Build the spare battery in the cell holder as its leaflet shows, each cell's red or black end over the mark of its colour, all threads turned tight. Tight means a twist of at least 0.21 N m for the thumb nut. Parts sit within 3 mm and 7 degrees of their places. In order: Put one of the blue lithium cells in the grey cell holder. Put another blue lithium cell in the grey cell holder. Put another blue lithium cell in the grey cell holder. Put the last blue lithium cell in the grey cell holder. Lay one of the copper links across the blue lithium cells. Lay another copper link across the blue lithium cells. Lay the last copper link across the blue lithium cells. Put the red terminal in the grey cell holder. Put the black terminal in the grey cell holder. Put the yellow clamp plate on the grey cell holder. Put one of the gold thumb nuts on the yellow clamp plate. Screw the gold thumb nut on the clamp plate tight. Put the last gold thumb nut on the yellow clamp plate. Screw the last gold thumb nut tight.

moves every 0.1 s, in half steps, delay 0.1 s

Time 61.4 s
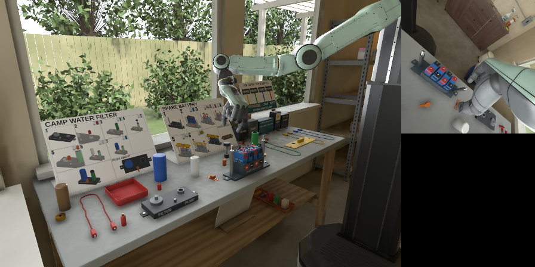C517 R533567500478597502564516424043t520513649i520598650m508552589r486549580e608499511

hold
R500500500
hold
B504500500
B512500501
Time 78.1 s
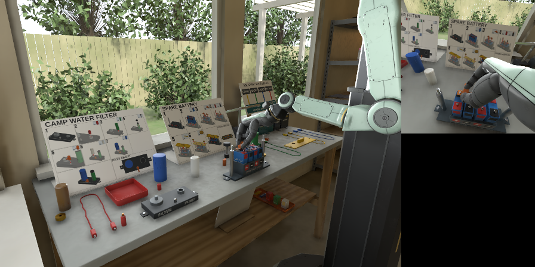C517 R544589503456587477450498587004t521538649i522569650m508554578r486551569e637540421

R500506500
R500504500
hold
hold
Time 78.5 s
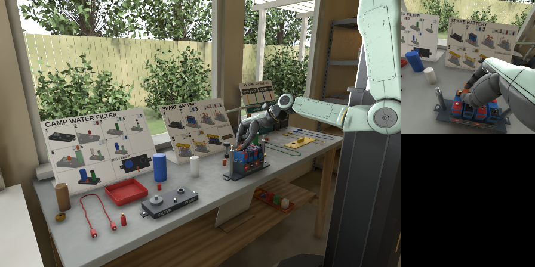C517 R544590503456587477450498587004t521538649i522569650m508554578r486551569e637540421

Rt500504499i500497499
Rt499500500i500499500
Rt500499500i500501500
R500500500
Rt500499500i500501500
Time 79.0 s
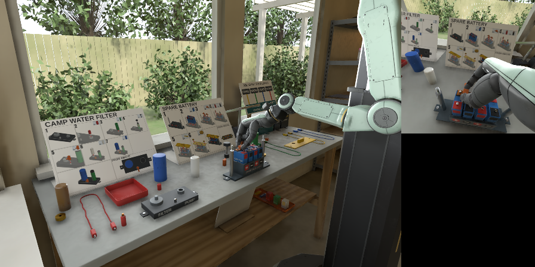C517 R544590503456587477450498587007t521536649i522570650m508554578r486551569e637540421

Rt500499500i500501500
Rt500495500i499506500
Ri499508500m500498504r500498505
Rt499498500m500499504r500498507
Rt499501500m500497506r500498507
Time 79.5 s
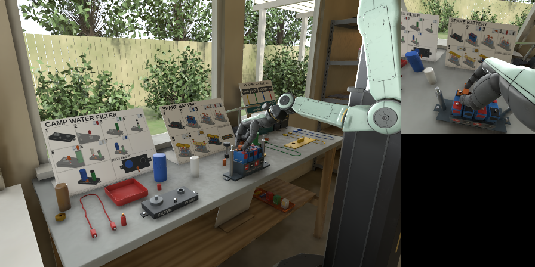C517 R544590503456587477450498587014t521532649i521577650m508553581r486549574e637540421

Rt499502500m500498505r500499505
Rt499502500m500499504
Rm500500503r500500502
hold
R500488500t500499500i500501500m500501502
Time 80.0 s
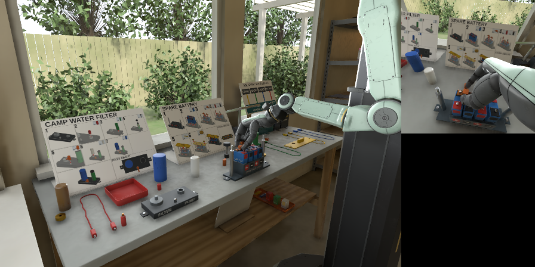C517 R544590503456587477450498587012t520534649i521579651m508551586r487548579e637540421

R500470500
R504466519500508498500m500501502
R512474550501522496500t500499500m500501502
R516486577501534494500
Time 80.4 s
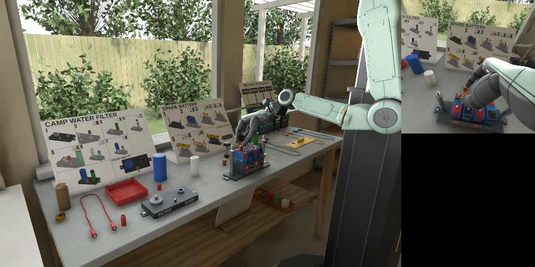C517 R545585505456587479453498588013t519533649i521580651m508551588r486549579e637540422

R519500591499542490500
R520508597499544490500t500502500i500498500
R520510599499546490500
R522510598499548490500t500499500i499500500
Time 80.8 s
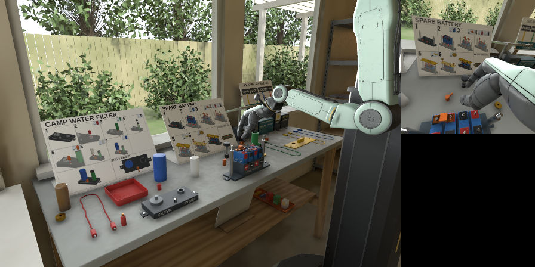C517 R550584527457590492484501599013t519534649i521579651m508552590r486549579e629544432

R522510598499548490500t500499500
R520510599497550490500
R519508601497550490500
R519508601495550489500
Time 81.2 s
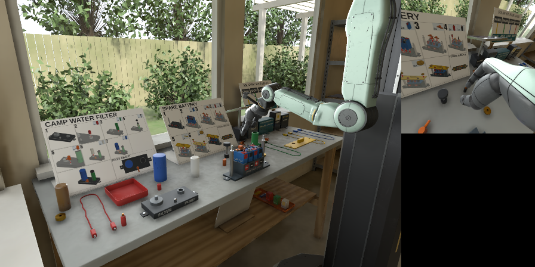C517 R554586550463593505522503598014t519533649i520579651m508552590r486549580e619545447

R520510599495550489500
R520512599495550491500
R522516600493550493500
R520522593493548493500
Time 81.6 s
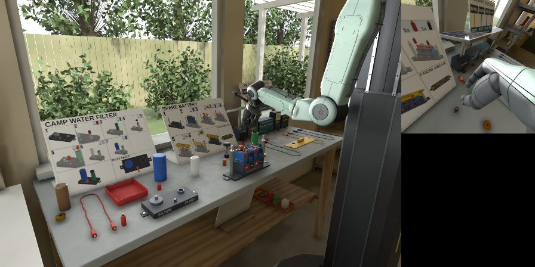C517 R559589569471595512552505585014t519533649i520579651m508552590r486549580e610543462

R516530579495542495500
R513536568497536496500
R512546552497528496500
R509558537496520498500
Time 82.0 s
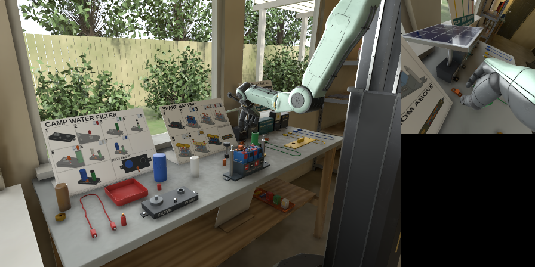C517 R563595588478596516577507564014t519533649i520579651m508552590r486549580e598536482

R505556521498512500500
R503542506
R500524498
R500508498
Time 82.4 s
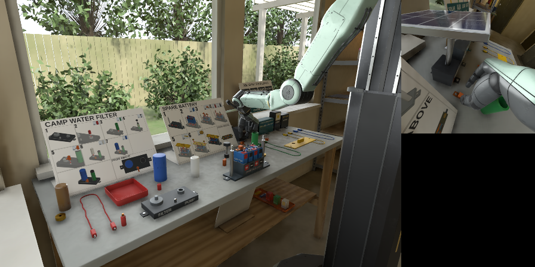C517 R564607593480597516583508555014t519533649i520579651m508552590r486549580e594531491

hold
R500502500
hold
hold
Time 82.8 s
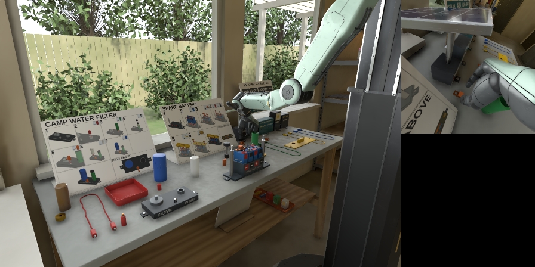C517 R564608593480597516583507555014t519533649i520579651m508552590r486549580e594531491

hold
R494516503
R487534506
R491538505500502498500
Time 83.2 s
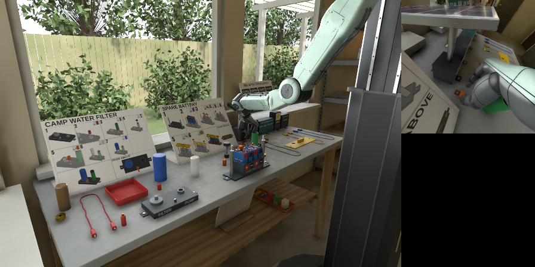C517 R563612594480597516583507556014t519533649i520579651m508552590r486549580e592529494

R498532502
R500518498500500500500
R502504498
R502502498
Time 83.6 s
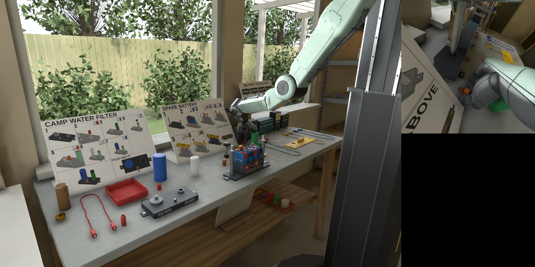C517 R562616594481597516583507555014t519533649i520579651m508552590r486549580e590527496

Rt500503500i500496500
Rt500506500i501493500
Ri501493500
Rt500505500i501492500
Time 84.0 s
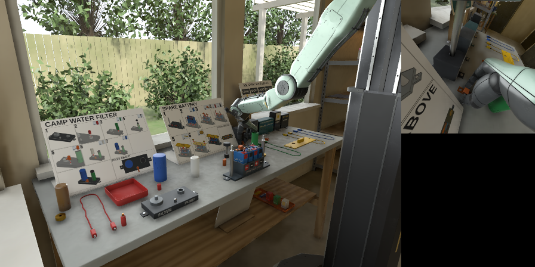C517 R563616594481597516583507555007t519537649i521574651m508552590r486549580e591527496

Rt500505500i501493500
Rt500501500i500496499
Rt500506498i501493497m500500498r500500499
Rt501511496i502489495m500499496r500500496
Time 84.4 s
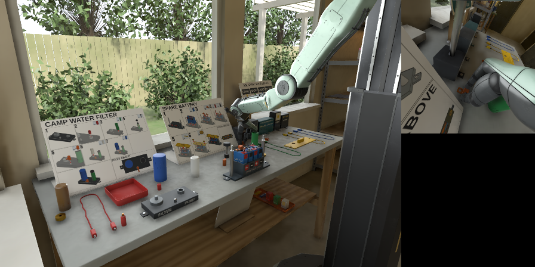C517 R563616594481597516583507555004t519539649i521570651m508552589r486549579e591527496

R500498500t501514495i502487495
R500484500t502513496m500500496r500500496
R500472500t502509498i502491498m500500496r500500497
R500468500t502506499i501494499m500500496r500500497
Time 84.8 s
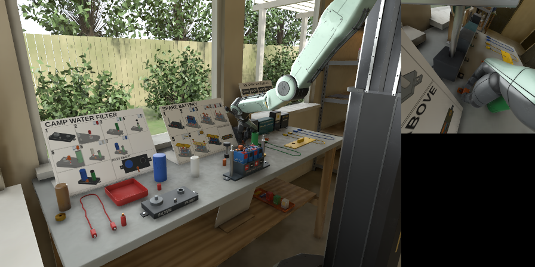C517 R563614594481597516583507555002t519540648i521570650m508552585r487549575e591528495

R500470500m500500496r500501497
R500482500m500500497r500501497
R500494502m500501497r500501498
R500498502
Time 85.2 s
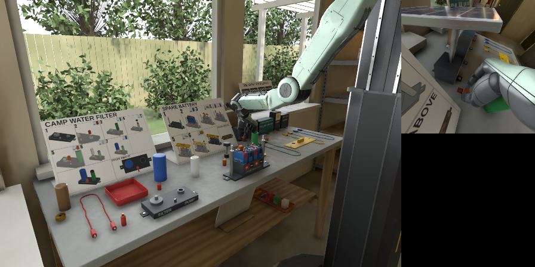C517 R562609594481597516583507555003t520540649i522570651m508552580r486550571e592530493

R500498500
hold
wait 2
R497480496500494500500
R494458487500488500500
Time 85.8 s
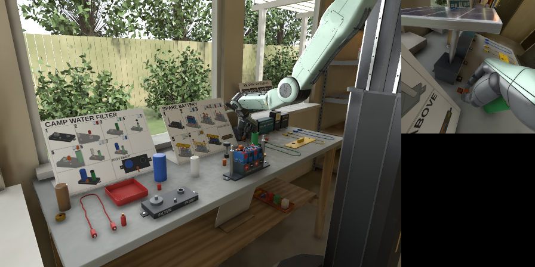C517 R562609594481597516583507555003t520539649i522570651m508553579r486550570e592529493

R491450473500480500500
R491452463500472500500t501508498i501491497m500501499r500501499
R488452454500466498500t501510497i501489496m500501498r500501498
R487456444500460498500t502511497i502488496r500501498
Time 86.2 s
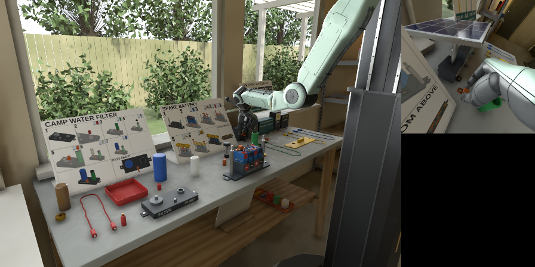C517 R561599589479597513574507567003t520540649i521570651m508553578r486550570e597535484

R486460434500456500500t502513496i502488496m500500498
R488462422500452500500i502487496
R489462412500448500500t502513496
R490468404502448500500r500501499
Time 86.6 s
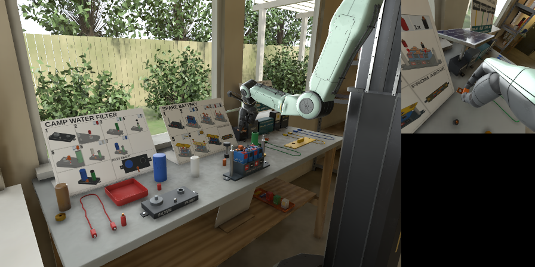C517 R557588572477597506544505590003t520540648i521570651m508554576r486551568e608543465

R490474402502448502500
R493480400500448502500
R495482401498450500500
R497486399498452502500
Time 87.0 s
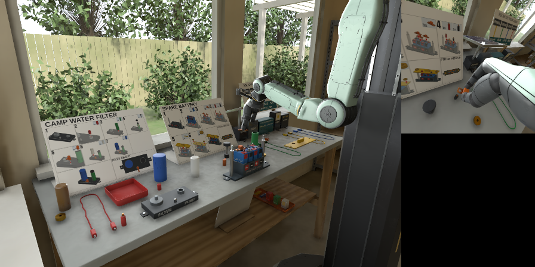C517 R556583552476597499511504599003t520540648i521570651m508554576r486552567e616545452

R497490397500452502500
R497492399500452502500
R499494397498452502500
R499498397498454502500
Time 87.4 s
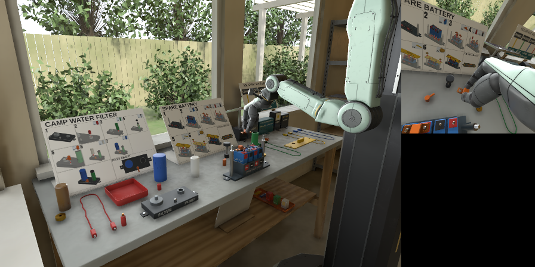C517 R555580529478597491475503597003t520540648i521570651m508554576r486552567e626544437

R499502399498456502500
R500510409498460502500
R502518424498466502500
R500526454498480502500
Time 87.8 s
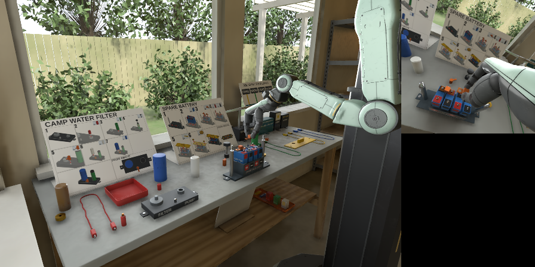C517 R556580505482597484442503581003t520540648i521570651m508554576r486552567e636541423

R500530482498492502500
R500522498t502511497i502488496
R500510500t501507498i501492497
Rt501505499i501494498m500500501r500499501
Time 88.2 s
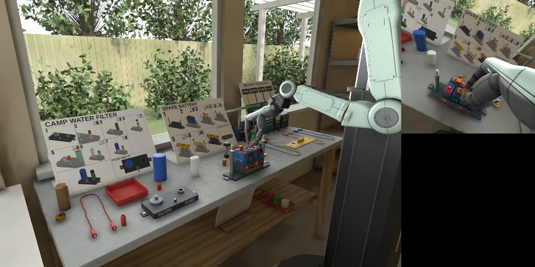C517 R556585501483597482437503577003t520540648i521570651m508554576r486552567e637540421

hold
R500500500m500500502r500499502
hold
hold
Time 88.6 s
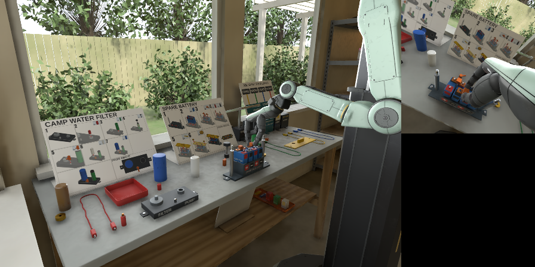C517 R556586501483597482437503577004t520539649i521570650m508554578r486551569e637540421

R498504500
R498508498500498498500
R500506498
R500506500
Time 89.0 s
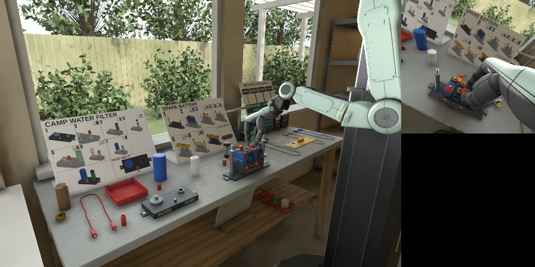C517 R556587501484597482436504577004t520539649i521570650m508554578r486551569e637540422

R500506500
R500504500
R500506500
R500508500
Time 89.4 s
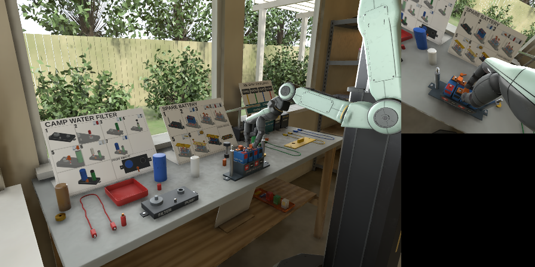C517 R556588501484597482436504577004t520539649i521570650m508554578r486551569e638540422

R500508500
R500506500
R500504500
R500504500
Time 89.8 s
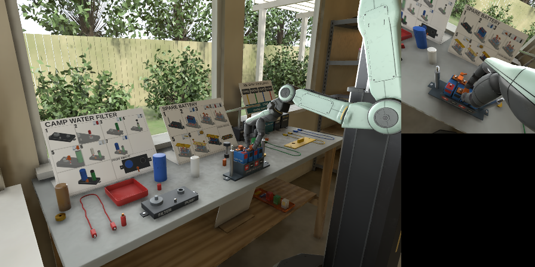C517 R556589501484597482436504577004t520539649i521570650m508554578r486551569e638540421

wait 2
Rt501505499i500495499
Rt500502500i500498500
Rt500499500i500501500
hold
Rt500499500
Rt500499500i500501500
Rt500497500i499503500
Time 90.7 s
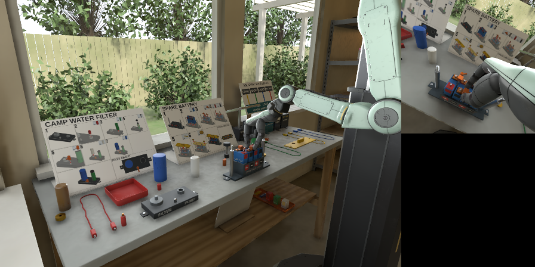C517 R556590501484597482436504577006t519537649i521572651m508554578r486551569e638540421

Rt500495499i499508499m500500502r500499503
Rt500497500i499506500m500501504r500499506
Rt500499500m500499508r500499506
Rm499499505r500499506
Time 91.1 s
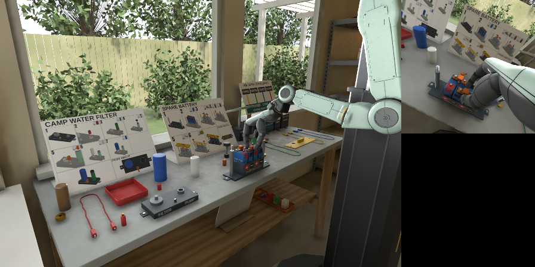C517 R556590501484597482436504577013t519534649i520578650m509554583r487550575e638540421

Rm499500503r500499504
R500498500i500499499m500500503r500499503
hold
R500496500
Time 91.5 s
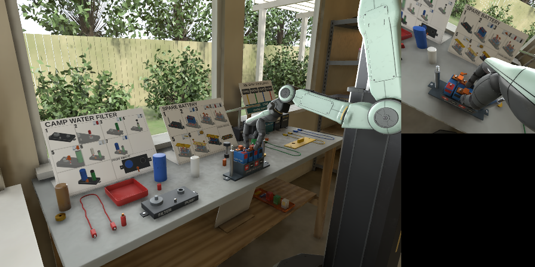C517 R556590501484597482436504577012t519534649i521577650m508553587r487548579e638540421

R500482500m500500502
R506464501500502500500
R534460504500510500500
R565466508500520500500
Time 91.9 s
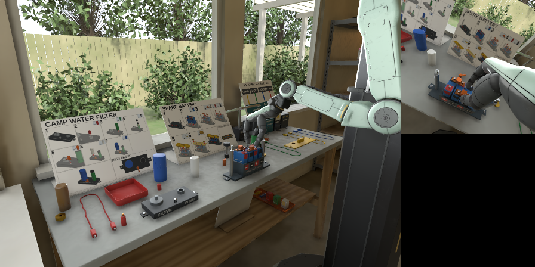C517 R557584501483597482437503578012t519534649i521577650m508553589r487548579e637540421

R583478517500528500500
R589488528500530500500
R587498541500532498500
R582508555500534498500
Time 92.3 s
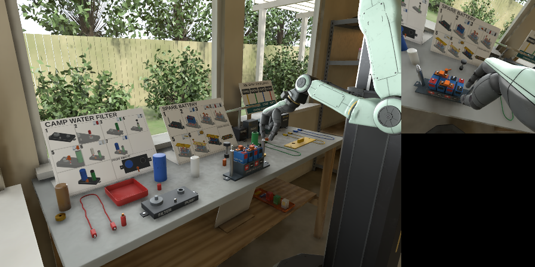C517 R577580508479597487458503591012t519534649i521577650m508553589r487548579e631537409

R571516563500532498500
R556520570500530498500
R540520564500524498500
R526518550500518498500
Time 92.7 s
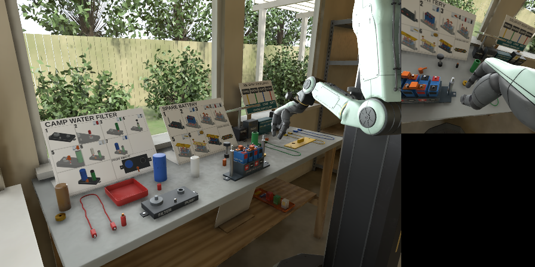C517 R589583520476597491477504597012t519534649i521577650m508553589r487548579e624539412

R514512530
R505504511502504498500
hold
R500500500
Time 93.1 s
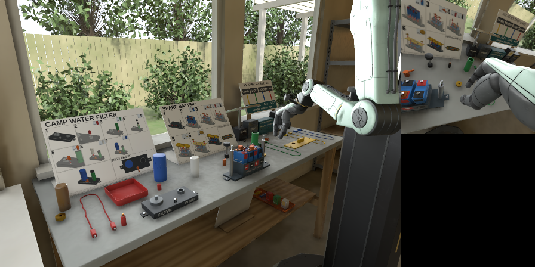C517 R591585526476597493483503599012t519534649i521577650m508553589r487548579e622540416

hold
hold
hold
hold
hold
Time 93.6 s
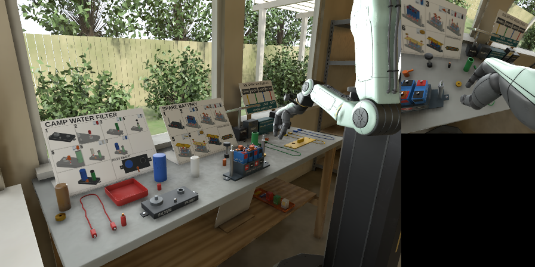C517 R591585526476597493483503599012t519534649i521577650m508553589r487548579e623540416

R500502502
R500512502e500514502
R500528500e500530502
R500542500e500540500
R500548500e500542500
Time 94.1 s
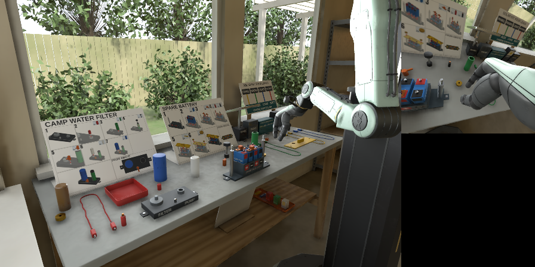C517 R591590526476597493483503599012t519534649i521577650m508553589r487548579e623546416

R500550500e500542500
R500546500e500542500
R500534500e500542500
R500520498e500534502
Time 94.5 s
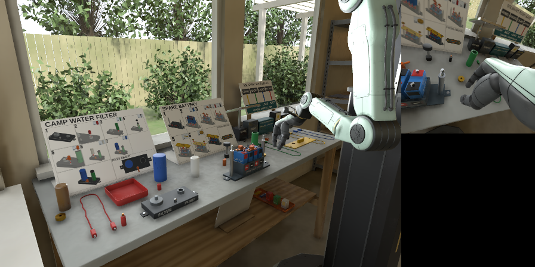C517 R591599526476597493483503599012t519534649i521577650m508553589r487548579e623553416

Re500514502
hold
hold
hold
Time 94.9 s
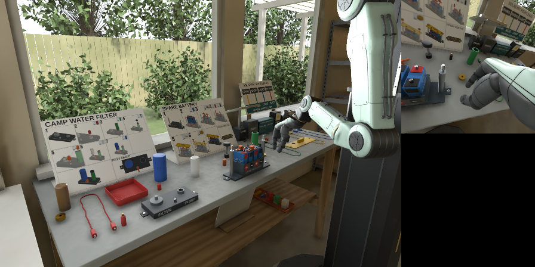C517 R591602526476597493483503599012t519534649i521577650m508553589r487548579e623557416

hold
R501500520501494494500t500497500i499504500
R504502545504488486500
R506504567507482481500
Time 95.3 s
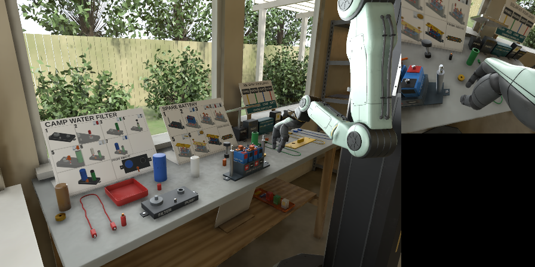C517 R592602531482598493479503598016t519532649i520580650m508553589r487548579e622559422

R507506584509476477500
R508504594511474473500
R510504598514472472500
R507502602516472472500
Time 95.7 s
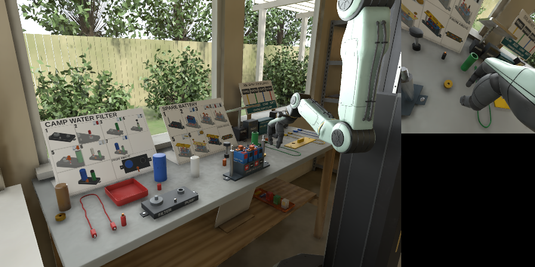C517 R595604551502600500460501592017t519531649i520581650m508553589r487548579e620562442

R507502602518474470500
R509500600520474470500
R510500598520474472500
R509500600521474475500
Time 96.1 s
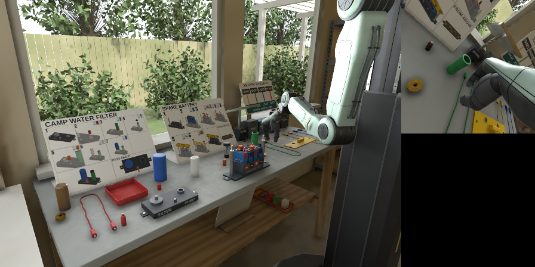C517 R598604575523596515442501582017t519531649i520581650m508553589r487548579e618561460

R509498600523474475500
R510500598523474475500
R510502596525474477500
R511506588523478481500
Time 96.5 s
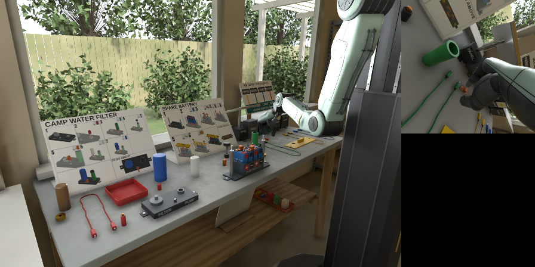C517 R600604595534588533429501570017t519531649i520581650m508553589r487548579e616559472

R511512572520482484500
R507520543515488490500
R502524516
R500518502502498500500
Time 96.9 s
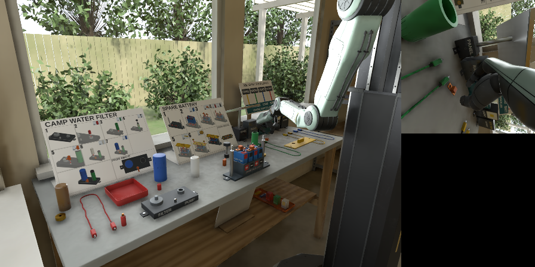C517 R602607610538579548421501561017t519531649i520581650m508553589r487548579e616555482

R500508500502498500500
hold
R500502498
hold
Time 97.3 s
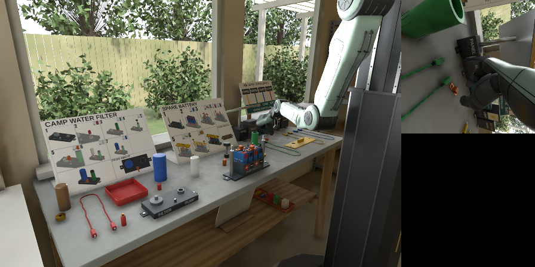C517 R602608610538579549421500561017t519531649i520581650m508553589r487548579e616555482

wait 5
R500500498
hold
hold
hold
R500518500
R500536500
